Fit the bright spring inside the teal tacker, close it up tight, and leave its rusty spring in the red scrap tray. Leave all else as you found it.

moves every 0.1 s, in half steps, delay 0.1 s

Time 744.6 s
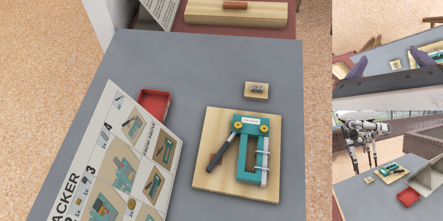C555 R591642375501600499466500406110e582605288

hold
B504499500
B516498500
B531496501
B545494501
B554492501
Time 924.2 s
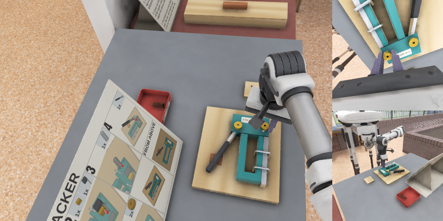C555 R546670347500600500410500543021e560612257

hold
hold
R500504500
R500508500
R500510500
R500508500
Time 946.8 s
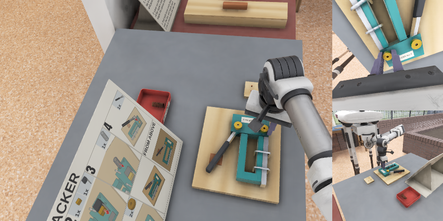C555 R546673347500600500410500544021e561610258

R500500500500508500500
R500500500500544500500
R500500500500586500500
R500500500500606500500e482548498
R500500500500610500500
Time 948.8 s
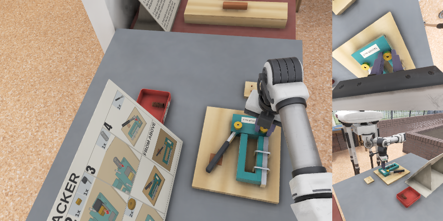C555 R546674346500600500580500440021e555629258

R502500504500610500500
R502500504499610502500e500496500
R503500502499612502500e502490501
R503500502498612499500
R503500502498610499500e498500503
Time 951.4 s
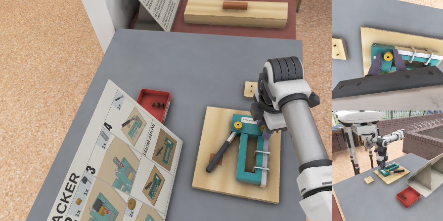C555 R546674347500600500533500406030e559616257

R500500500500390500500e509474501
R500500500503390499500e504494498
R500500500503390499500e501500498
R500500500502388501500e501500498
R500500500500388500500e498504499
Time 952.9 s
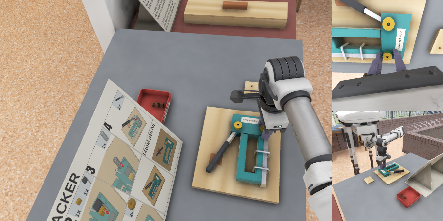C555 R546674347500600500488500599030e560613257

R500500500501390498500e503490502
R499500502500390500500e499498502
R500500500500412500471e497504501
R500500500500456500500
R500500500500488500500
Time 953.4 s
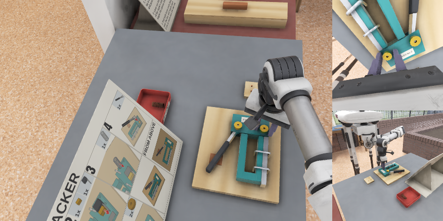C555 R546674347500600500413500548030e560613258

hold
R500500500500508500500
R500500500500548500500
R500500500500588500500
R500500500500610500500
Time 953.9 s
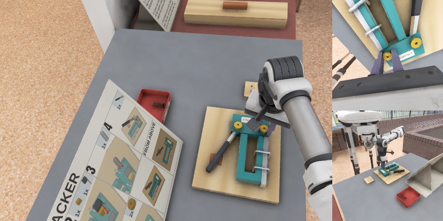C555 R546674347500600500417500555021e560614257

R500500500500614500500e484548502
R499500502500614500500
R499500502499614502500
R499500502499614502500
R499500502499616502500
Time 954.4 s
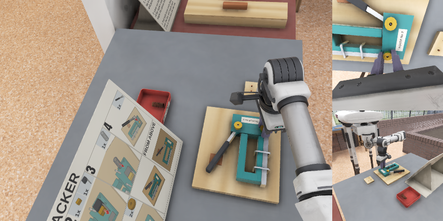C555 R546674346500600500514500599021e556626257

R499500502497616501500e494508506
R499500502497614501500
R501500503499614502500e498502503
R501500503500614500500e503490499
R501500503500614500500
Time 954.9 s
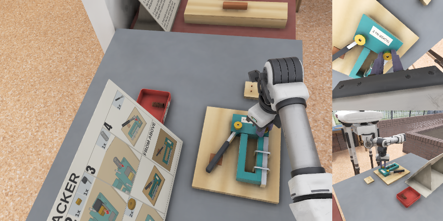C555 R546674346500600500588500547021e555629258

R501500503500616500500e500500500
R501500503499616502500e501492503
R501500503499614502500
R502500504499614502500e500496500
R502500504500616500500e501492503
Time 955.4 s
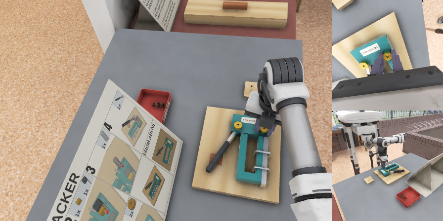C555 R546674346500600500585500448021e555629258

R502500504498616499500
R502500504498612499500e498496503
R503500502500590500500e503490499
R503500502500570500500
R502502501500560500500
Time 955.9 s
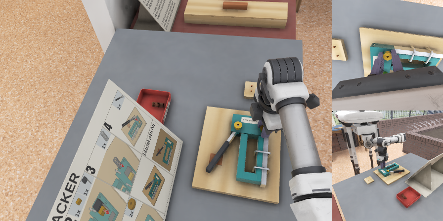C555 R546674347500600500505500400021e555628258

R502502501498556499500
R502502501500556500500e504482501
R502502501500552500500
R502502501500534500500e504488498
R502502501500516500500
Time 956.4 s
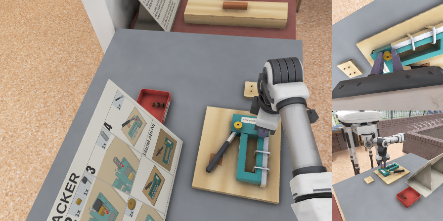C555 R546674347500600500453500412021e556628257

hold
hold
R502502501500502500525
hold
hold
R502502501500500500500
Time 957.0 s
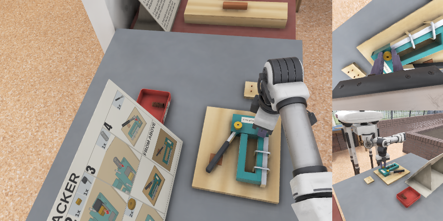C555 R546674347500600500450500413021e556627257

hold
hold
R500498500
R500482500
R500460500
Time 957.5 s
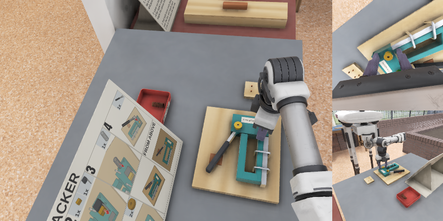C555 R546673347500600500450500413046e556627258

R504440498
R508428496e516444501
R511424495e526428498
R513428495e524438500
R513442495
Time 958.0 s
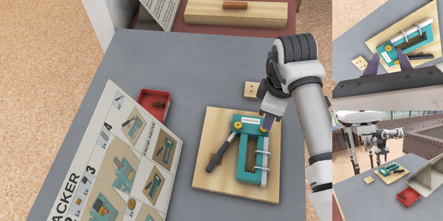C555 R548654346500600500450500413046e560613258

R509458497
R506478499
hold
hold
hold
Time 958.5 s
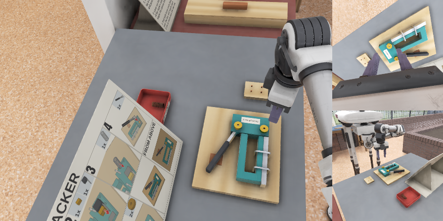C555 R549649345500600500450500413046e561610258

hold
hold
hold
hold
hold
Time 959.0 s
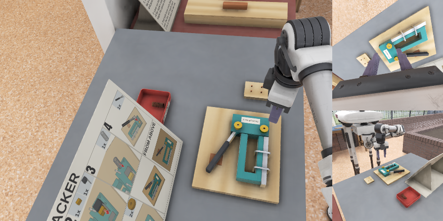C555 R549649345500600500450500413046e561611258

done
